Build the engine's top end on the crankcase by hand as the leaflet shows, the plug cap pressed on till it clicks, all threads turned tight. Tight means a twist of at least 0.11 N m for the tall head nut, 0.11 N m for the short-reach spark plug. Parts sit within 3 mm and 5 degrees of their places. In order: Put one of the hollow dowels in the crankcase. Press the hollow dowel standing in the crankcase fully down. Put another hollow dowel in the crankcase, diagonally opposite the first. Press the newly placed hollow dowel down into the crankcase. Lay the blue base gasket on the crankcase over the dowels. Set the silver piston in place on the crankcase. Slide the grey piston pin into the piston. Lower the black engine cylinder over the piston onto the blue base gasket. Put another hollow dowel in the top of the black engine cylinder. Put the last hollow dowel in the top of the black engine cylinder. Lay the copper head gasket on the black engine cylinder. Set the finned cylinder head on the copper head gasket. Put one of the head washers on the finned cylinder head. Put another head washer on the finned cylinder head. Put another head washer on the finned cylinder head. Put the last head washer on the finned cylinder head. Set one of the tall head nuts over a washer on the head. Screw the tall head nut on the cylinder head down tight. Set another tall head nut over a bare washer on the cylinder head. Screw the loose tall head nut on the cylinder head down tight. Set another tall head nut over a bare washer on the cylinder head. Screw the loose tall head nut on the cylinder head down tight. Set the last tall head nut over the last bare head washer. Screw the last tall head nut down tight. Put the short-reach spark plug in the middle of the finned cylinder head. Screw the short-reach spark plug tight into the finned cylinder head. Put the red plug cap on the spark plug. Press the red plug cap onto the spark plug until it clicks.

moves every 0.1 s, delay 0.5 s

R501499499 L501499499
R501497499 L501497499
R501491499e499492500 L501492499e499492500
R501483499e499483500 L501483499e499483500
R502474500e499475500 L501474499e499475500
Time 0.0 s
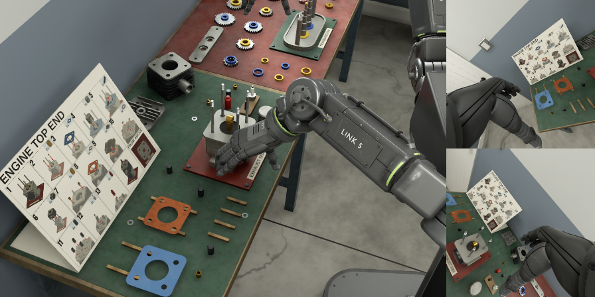C547 R530685534500600500400500505080t513490603i518589604m503590605r489590602l476588586e622657561 L516691419500600500600500495080t513510603i518411604m503410605r489410602l476412586e587652358

R502467500e499470498 L502467499e500472501
R502465499e499470498 L502466500e500472501
R501468499e499471498 L501469500e499472501
R501471499e499472499 L501471500e499472501
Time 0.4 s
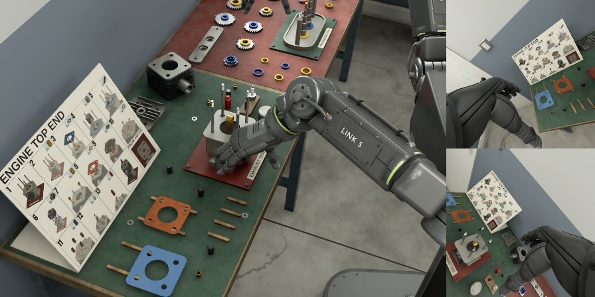C547 R530683534501600500400501505080t513490603i518589604m503590605r489590602l476588586e621656561 L516690419500600500600500495080t513510603i518411604m503410605r489410602l476412586e587651358

R501472499e499472500 L501472499e499473500
R501472499e499472500 L501472499e499472500
R501472499e499472500 L502472499e499472500
R501475500e499473501 L502476499e499472500
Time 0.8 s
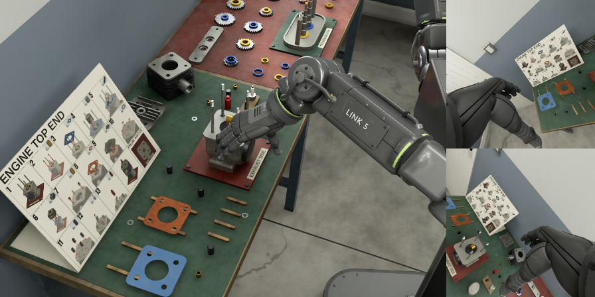C547 R530673534500600500400500505080t513490603i518589604m503590605r489590602l476588586e622648561 L516679419500600500600500495080t513510603i518411604m503410605r489410602l476412586e588643358

R501482500e500478502 L501482499e499477500
hold
hold
hold
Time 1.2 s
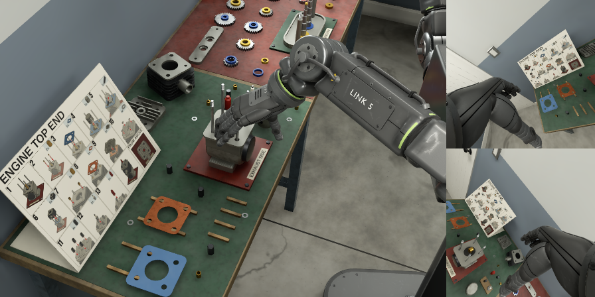C547 R530664534501600500400501505080t513490603i518589604m503590605r489590602l476588586e621638561 L516670419500600500600500495080t513510603i518411604m503410605r489410602l476412586e588634358

hold
hold
R502499499 L502499500
R502499499 B503501492
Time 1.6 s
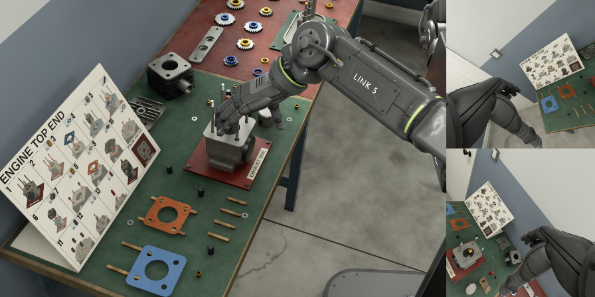C547 R530659535500600500400500505080t513490603i518589604m503590605r489590602l476588586e621631561 L516665419500600500600500495080t513510603i518411604m503410605r489410602l476412586e587626358

B507503476
B512504459
B517506446
B520507438
B520507435
B518506439
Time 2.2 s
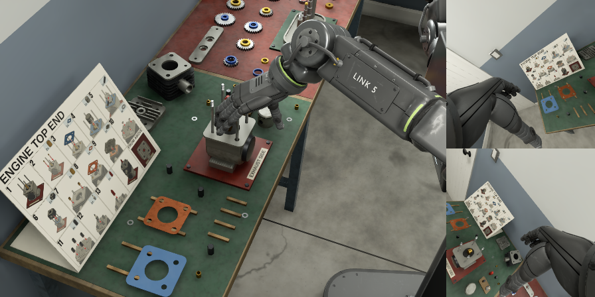C547 R530658535500600500400500505080t513490603i518589604m503590605r489590602l476588586e622631561 L516665419500600500600500494080t513510603i518411604m503410605r489410602l476412586e586625358

B516505449
B511503463
B506502481
hold
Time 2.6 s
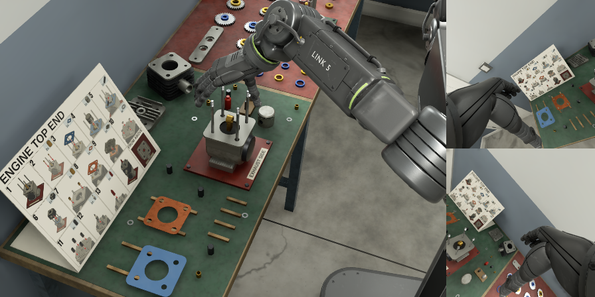C547 R537659550501600500402501521080t513490603i518589604m503590605r489590602l476588586e632631561 L505665438500600500598500479080t513510603i518411604m503410605r489410602l476412586e566626366

hold
hold
hold
hold
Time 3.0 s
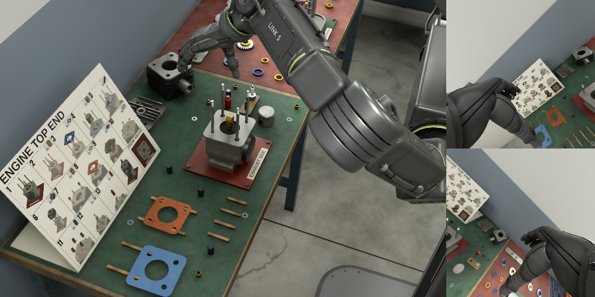C547 R547659562500600500406501535080t513490603i518589604m503590605r489590602l476588586e643631560 L499665456500600500594500465080t513510603i518411604m503410605r489410602l476412586e547625378

hold
hold
hold
hold
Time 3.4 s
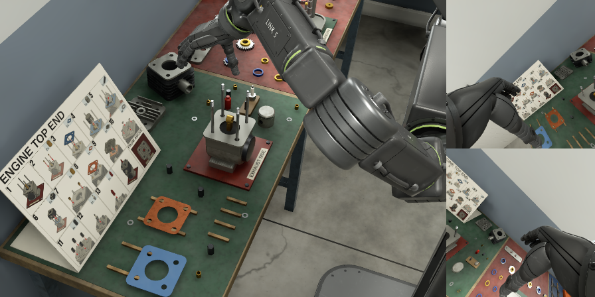C547 R548658564500600500407500536080t513490603i518589604m503590605r489590602l476588586e644631560 L498665458500600500593500463080t513510603i518411604m503410605r489410602l476412586e546625378

R502499500
R504500504500501501500
R509500511499503501500
R516500519499506502500e514507502
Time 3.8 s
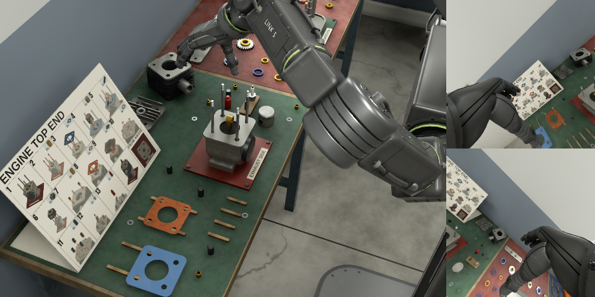C547 R548659564501600500407501536080t513490603i518589604m503590605r489590602l476588586e643631560 L498665459500600500593500463080t513510603i518411604m503410605r489410602l476412586e546625378

R523502527498508503500e521510502
R529505534497510505500e527515503
R534509539496511505500e531522506
R537516542494512506500e533528508
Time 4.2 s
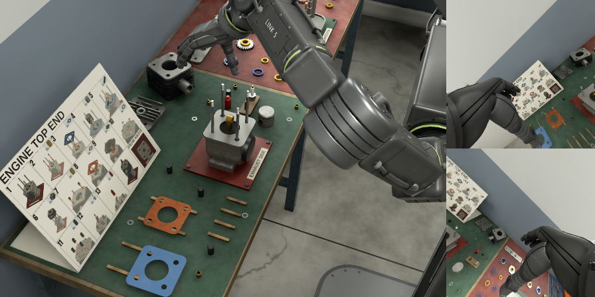C547 R548658564500600500407500537080t513490603i518589604m503590605r489590602l476588586e644631560 L498665459500600500593500463080t513510603i518411604m503410605r489410602l476412586e546625378

R538524541493512506500e533535509
R535532538491511506500e530541511
R529540532490509505500e525547512
R519547523488506505500e517553515
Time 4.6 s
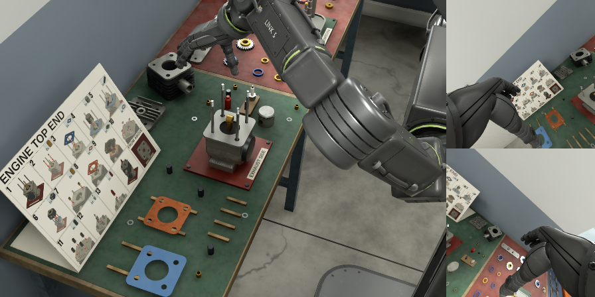C547 R554659572497600497410498544080t513490603i518589604m503590605r489590602l476588586e650635561 L498665459500600500593500463080t513510603i518411604m503410605r489410602l476412586e546626378

R507553513488502505500e508554516
R493554501489498504500e497555518
R479553488490494503500e486552519
R467548476493490502500e475548521
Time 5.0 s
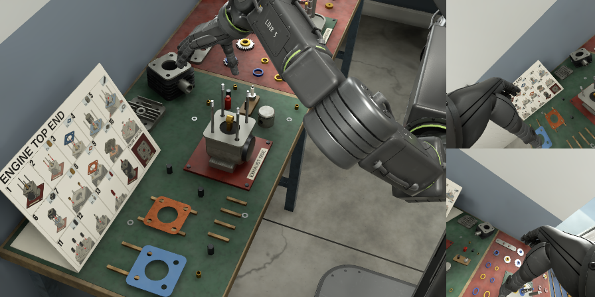C547 R566666586488599490417496556080t513490603i518589604m503590605r489590602l476588586e661646564 L498665459500600500593500463080t513510603i518411604m503410605r489410602l476412586e546625378

R458541466495487501500e466539520
R452532458499484500500e458530518
R451524453502483499500e454519516 Le500500500
R453516451506482498500e452509513 Le499500501
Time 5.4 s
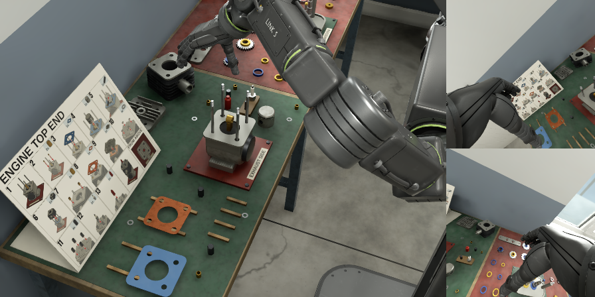C547 R570682592482596477420499560080t513490603i518589604m503590605r489590602l476588586e666663569 L498665459500600500593500463080t513510603i518411604m503410605r489410602l476412586e546625378

R456509452509483498500e453498510 Le499500502
R462504454512483497500e455488506
R468500459514485497500e460483504
R475498466515487497500e465477501
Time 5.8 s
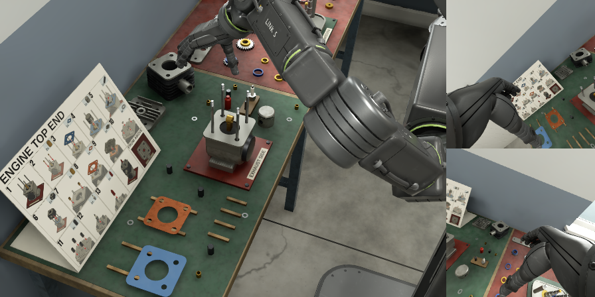C547 R557697583484593468413501549080t513490603i518589604m503590605r489590602l476588586e657677575 L498665459500600500593500463080t513510603i518411604m503410605r489410602l476412586e546626378

R481497473515489497500e470476499
R486496479514492498500e477477498
R490495485513494498500e481478497
R493496489511495498500e486481497
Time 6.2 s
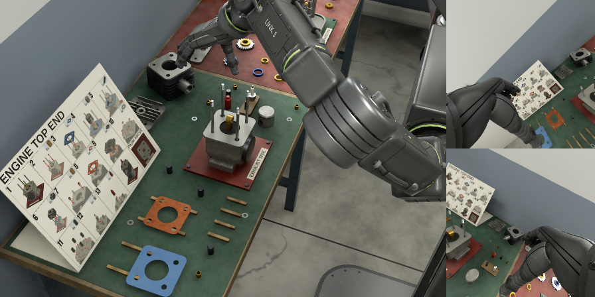C547 R543702568492596473405501530080t513490603i518589604m503590605r489590602l476588586e641678579 L498665459500600500593500464080t513510603i518411604m503410605r489410602l476412586e546625378

R496496493508497499500e490485497
R498497496505498499500
hold
hold
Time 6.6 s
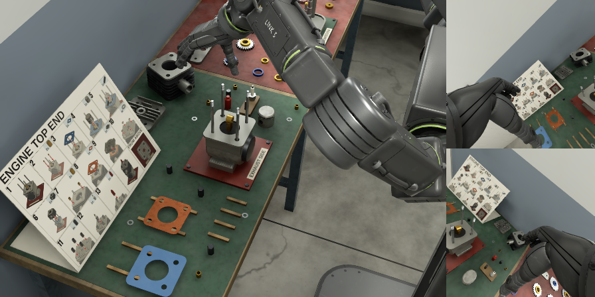C547 R535701559498599489402500517080t513490603i518589604m503590605r489590602l476588586e631671579 L498665459500600500593500463080t513510603i518411604m503410605r489410602l476412586e546625378

hold
hold
hold
R501499498
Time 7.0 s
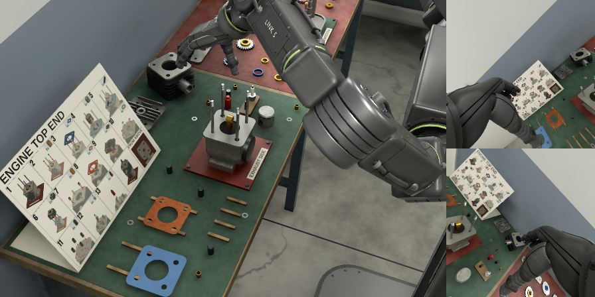C547 R533700557500600499401500513080t513490603i518589604m503590605r489590602l476588586e628666578 L498665459500600500593500463080t513510603i518411604m503410605r489410602l476412586e546625378

R501499497
hold
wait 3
Lm500501500
Li498500500m500516499r500509501l500502501
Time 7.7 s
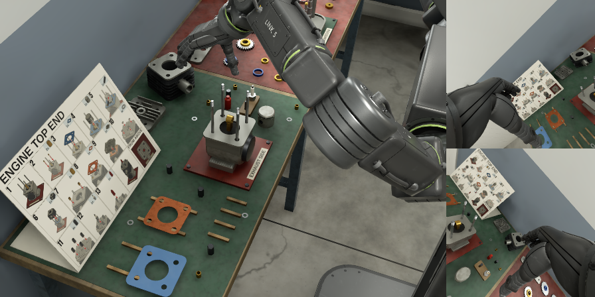C547 R533700556500600500401500513080t513490603i518589604m503590605r489590602l476588586e627665578 L498665459500600500593500463080t513510603i518411604m503410605r489410602l476412586e546625378

Li497500500m500537488r500536496l502520506
Li496500500m501547468r502553473l505545497
Li497500500m502534463r502543457l506551473
Lr502519463l503531461
Ll501509471
Lm500501495l500500487
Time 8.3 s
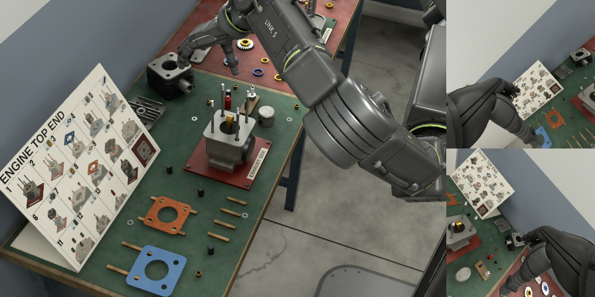C547 R533700556500600500401500513080t513490603i518589604m503590605r489590602l476588586e627665578 L498665459500600500593500463080t513510603i517411604m503421605r489416603l477414587e546625378

R501499499 Li500501500m500500496r500499496l501500495
L500507496501501499500t500494501i500506501
L499518491503503498500t500489501i500511501e489518486
L497534483505505497500t500488501i500511500r500500499e484531474
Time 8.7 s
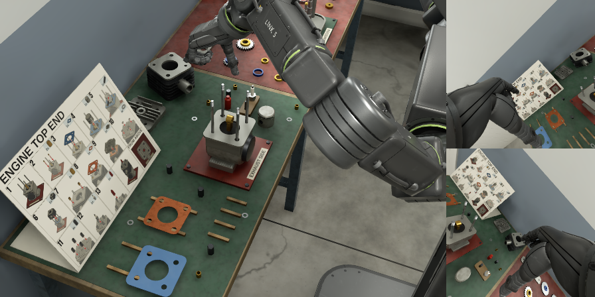C547 R533700556500600500401500513080t513490603i518589604m503590605r489590602l476588586e627665578 L498665459500600500593500463061t513511603i513411604m505463567r491467561l482468558e546625378

L496548475507507495500t500488500e483542464
L495558470508508494500t500488500i500508499e483553458
L495564468509509493500t500488500i500511500
L494566467509509493500t500488500i500512500
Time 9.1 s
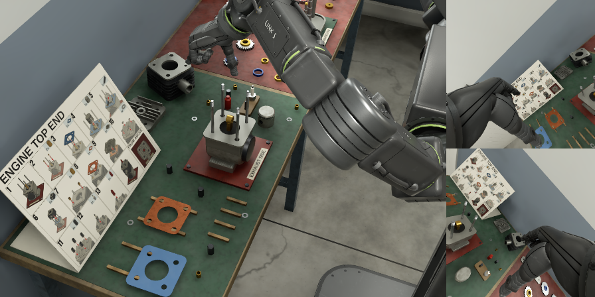C547 R533700556500600500401500513080t513490603i518589604m503590605r489590602l476588586e627665578 L498666458501600500593500463054t513507604i513418606m505463563r491466556l482467550e546626378

L494567468509510493500t500501500i500502500
L495567468509510493500t501487497i501513497m500500498r500500498l500500499e503558466
L495568468509510493500t499500500i500503500m500500499r500500499l500499500e507553470
L494568467509509493500t499497500i499502500m500500501l500500501e510548474
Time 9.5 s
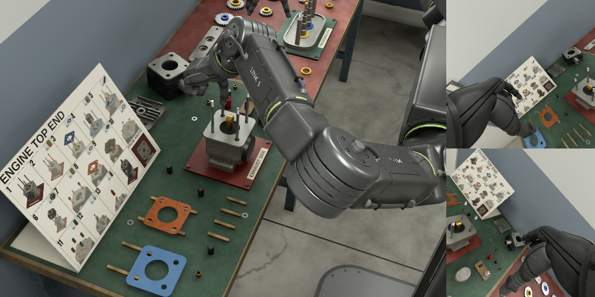C547 R533700556500600500401500513080t513490603i518589604m503590605r489590602l476588586e627665578 L496681451506600508590498456032t513492605i513430605m505463563r491466556l482467550e541638367

L494568467509509494500t500490498i500509498m500500501l501500500e511543479
L494567467509509494500t503471490i504527489m500500498r500500498l500500498
L494567468509509494500t500496500i500504500m500500499r500500501l500500499
L494567468509509494500t499511503i498487504m500500501r500500501l500500501
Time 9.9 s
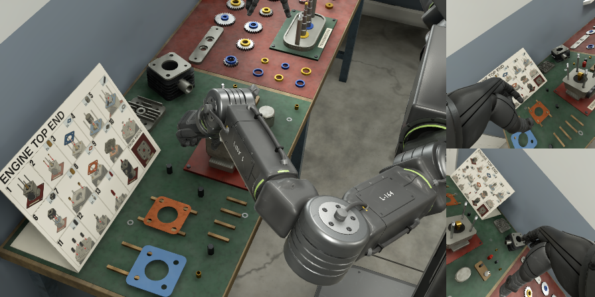C547 R533700556500600500401500513080t513490603i518589604m503590605r489590602l476588586e627665578 L495703441516597517584496445016t513481604i514442604m505463561r492466555l482467550e540657354

L494568468509509493500
L493568467509509494500
L493568468509509494500i500497500
L493566469509509495500
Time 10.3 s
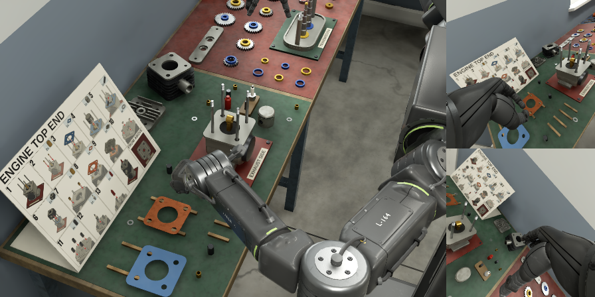C547 R533700556500600500401500513080t513490603i518589604m503590605r489590602l476588586e627666578 L493726431525594524577496436000t514466600i515457600m505463561r492466554l482467549e543672346

L494564471509509495500
L496556477507507496500e489539518
L499545485e493536515
L501530493502502499500
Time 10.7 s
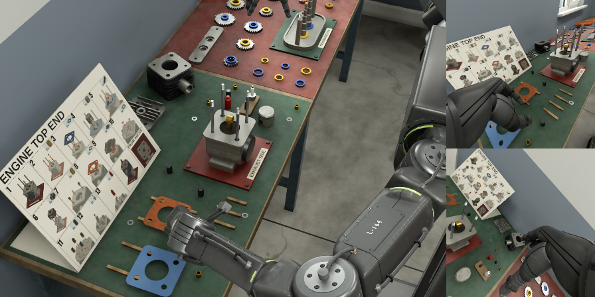C547 R533700556500600500401500513080t513490603i518589604m503590605r489590602l476588586e627666578 L491745422535589530570496429014t512480604i512442605m505463563r492466555l482467550e544680345

L502516497
hold
hold
hold
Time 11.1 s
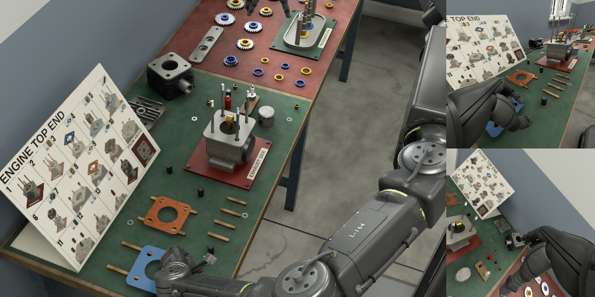C547 R533700556500600500401500513080t513490603i518589604m503590605r489590602l476588586e627666578 L489768412545583535562499422016t512481605i513441605m505463563r492466555l482467550e539691351

hold
hold
hold
L502498500
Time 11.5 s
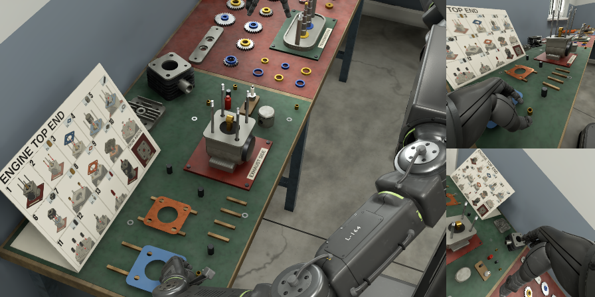C547 R533700556500600500401500513080t513490603i518589604m503590605r489590602l476588586e627665578 L489774411545582535561500421016t512481605i513441605m505463563r492466555l482467550e538698353

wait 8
L502504505
L504510509e500511504
L505515512e498516507
L505517512e500518507
L503516508e500517507
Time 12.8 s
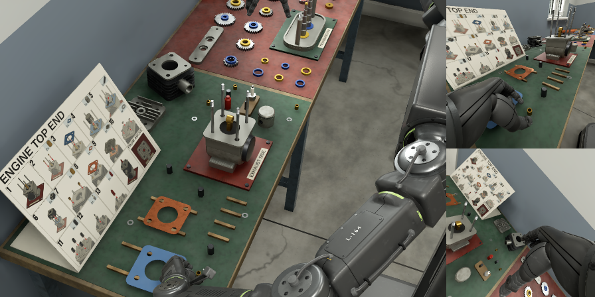C547 R533700556500600500401500513080t513490603i518589604m503590605r489590602l476588586e627665578 L489774411545582535561500421016t512481605i513441605m505463563r492466555l482467550e538697353

L502514504
L502510502
L501505500
hold
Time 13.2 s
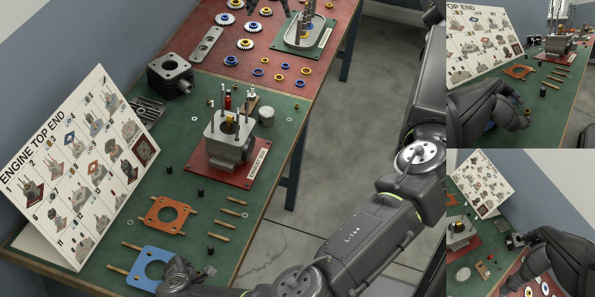C547 R533700556500600500401500513080t513490603i518589604m503590605r489590602l476588586e627665578 L490777414545582535561500421016t512481605i513441605m505463563r492466555l482467550e538700354

hold
hold
Lt500496500i500502500
Lt500494500i500505500
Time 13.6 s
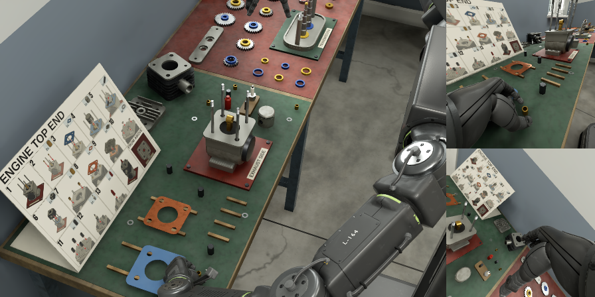C547 R533700556500600500401500513080t513490603i518589604m503590605r489590602l476588586e627665578 L490782415545582535561500421016t512481605i513441605m505463563r492466555l482467550e538704356

Lt500494500
Lt500495500i500505500
Lt500496500i500505500
Lt500496500i500505500
Lt500495500i500505500
Lt500495500i501505500
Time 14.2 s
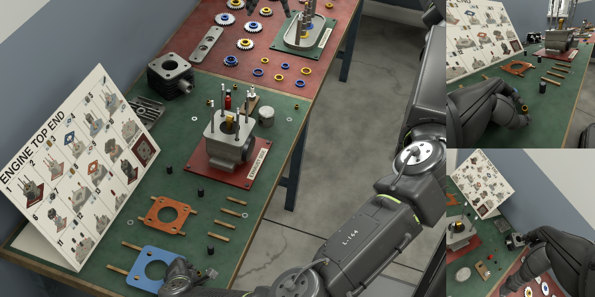C547 R533700556500600500401500513080t513490603i518589604m503590605r489590602l476588586e627665578 L490782415545582535561500421011t512477605i513444605m505463563r492466555l482467550e538705356

Lt500498499i500503499
Lt501493497i501508497m500500498r500500498l500500498
Lm500500497
Lt501491497i501508497r500500497l501500498
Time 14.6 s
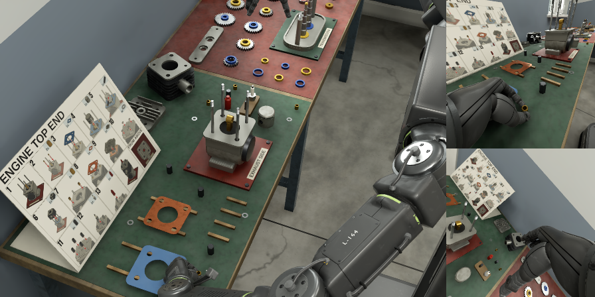C547 R533700556500600500401500513080t513490603i518589604m503590605r489590602l476588586e627665578 L490782415545582535561500421003t512472605i513449606m505463563r492466555l482467550e538705356

Lm500500497l501500498
Lr500500498
Lt501492498m500500497r500500498l500500498
hold
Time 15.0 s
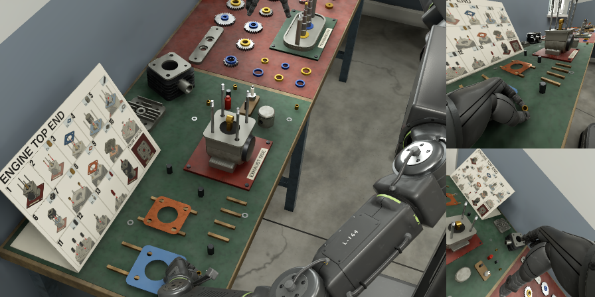C547 R533700556500600500401500513080t513490603i518589604m503590605r489590602l476588586e627665578 L490782415545582535561500421001t512471604i513451605m505463562r492466554l482467549e538705356

Lm500500497r500500498l500500498
L501494500
L501485501
L503476507e504492492
L506470517
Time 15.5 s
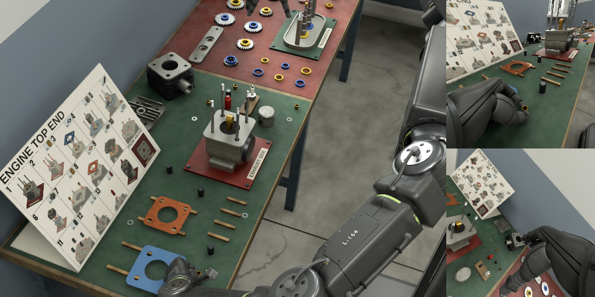C547 R533700556500600500401500513080t513490603i518589604m503590605r489590602l476588586e627665578 L490782415545582535561500421001t512471604i513451605m505463557r492466551l482467546e538705356

L510467530
L513464542501499500500i501507498m500499499r500499499l500499499
L515462551501498500500
L516461556
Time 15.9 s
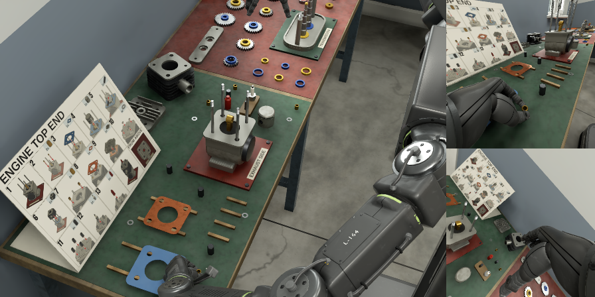C547 R533700556500600500401500513080t513490603i518589604m503590605r489590602l476588586e627665578 L490779415545582535561500421001t512471604i513451605m505463555r492466550l482467545e539704355

L517460558
L518460558501498500500t501492498r500499499l500499500e483482514
L518460558e481483518
L518460557500498500500e479481522
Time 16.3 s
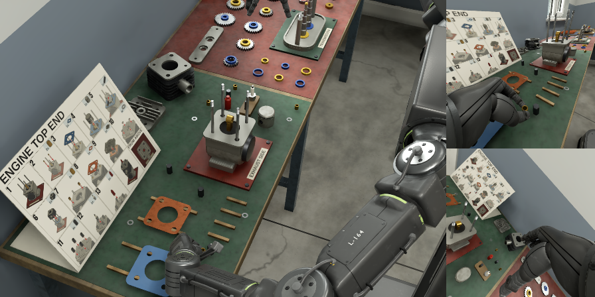C547 R533700556500600500401500513080t513490603i518589604m503590605r489590602l476588586e627665578 L493769425545582535562500421001t512471604i513451605m505462555r492466549l482466544e540700353

L518460557500498500500e478481526
L518461557e478479528
L517461557501498500500e477478534
L517461557501498500500
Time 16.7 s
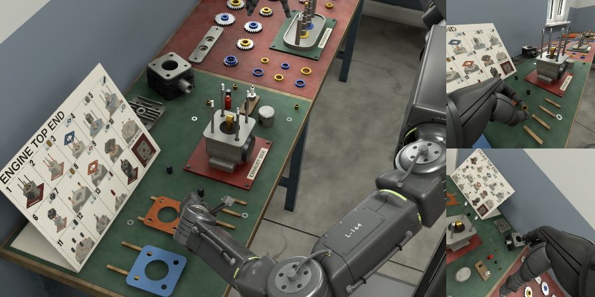C547 R533700556500600500401500513080t513490603i518589604m503590605r489590602l476588586e627665578 L498756445544582536563500423001t512471604i513451605m505462554r492465548l482465544e536695355

L518460557
L518460557500498500500
L518461556500498500500
L517463554e486476546
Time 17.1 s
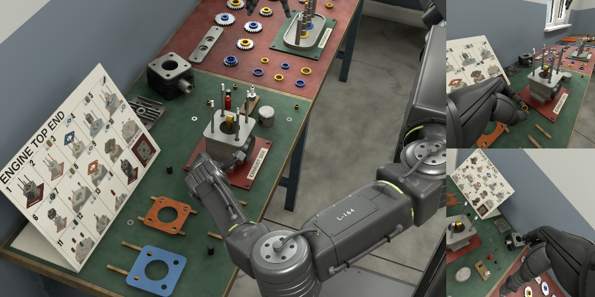C547 R533700556500600500401500513080t513490603i518589604m503590605r489590602l476588586e627665578 L503744463544582537565500424001t512470605i513451605m505462554r492465548l482465544e529689362

L514473545501498500500
L510489532
L507501518
hold
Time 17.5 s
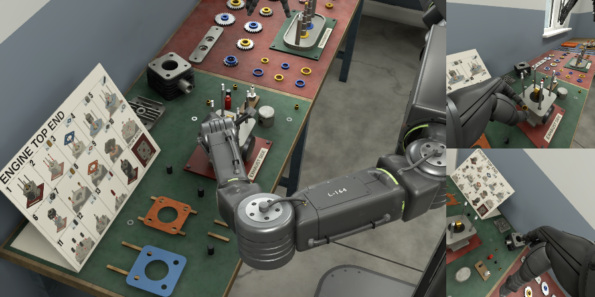C547 R533700556500600500401500513080t513490603i518589604m503590605r489590602l476588586e627665578 L508731482543582538566500425001t512470605i513451605m505462554r492465548l482465544e522681375

hold
hold
L501500499
hold
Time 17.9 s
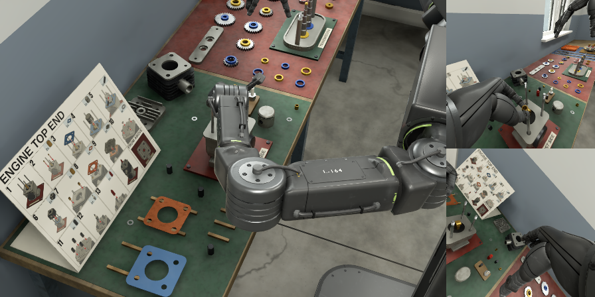C547 R533700556500600500401500513080t513490603i518589604m503590605r489590602l476588586e627665578 L512723497542582538567500426001t512470605i513451605m505462554r492465548l482465544e518675388

hold
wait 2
L500500498
hold
hold
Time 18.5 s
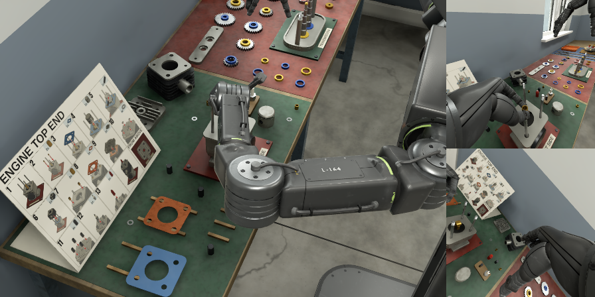C547 R533700556500600500401500513080t513490603i518589604m503590605r489590602l476588586e627665578 L513725498542582539567500426001t512470605i513451605m505462554r492465548l482465544e518675390

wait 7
L502501498
L502502498
L502504498501500500500
L501506498
L501507498
hold
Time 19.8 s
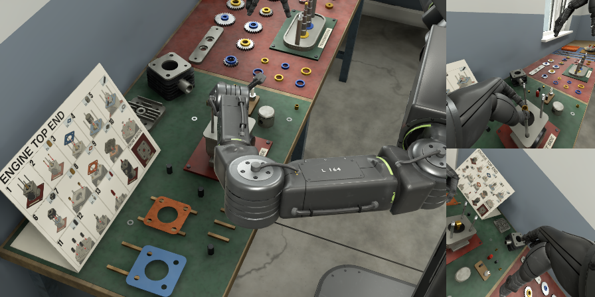C547 R533700556500600500401500513080t513490603i518589604m503590605r489590602l476588586e627665578 L512725498542582539567500426001t512470605i513451605m505462554r492465548l482465544e518675390

hold
hold
hold
L501510499
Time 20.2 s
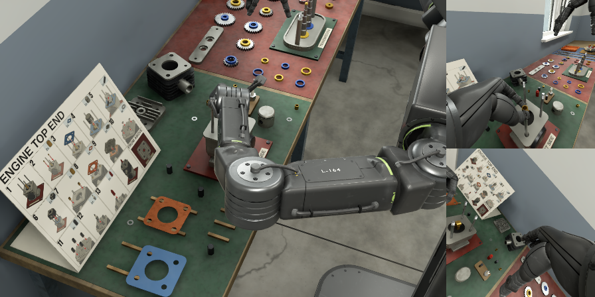C547 R533700556500600500401500513080t513490603i518589604m503590605r489590602l476588586e627665578 L513726498542582540567501426001t512470605i513451605m505462554r492465548l482465544e518676389

L501522499
L501534499
L501541499e499521507
L501544499e499521510
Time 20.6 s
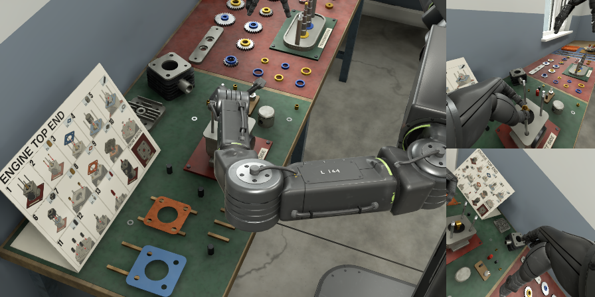C547 R533700556500600500401500513080t513490603i518589604m503590605r489590602l476588586e627665578 L513727498542582540567501426001t512470605i513451605m505462554r492465548l482465544e518677389

L501544499
L501539499500500500500
L502532499
L501523499
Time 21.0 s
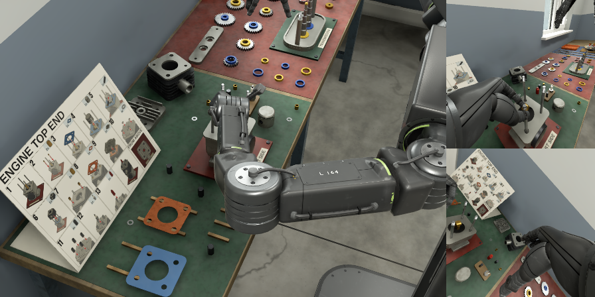C547 R533700556500600500401500513080t513490603i518589604m503590605r489590602l476588586e627665578 L513731498542582540567501426001t512470605i513451605m505462554r492465548l482465544e517680390

L501516499500499500500
L501509499
hold
hold
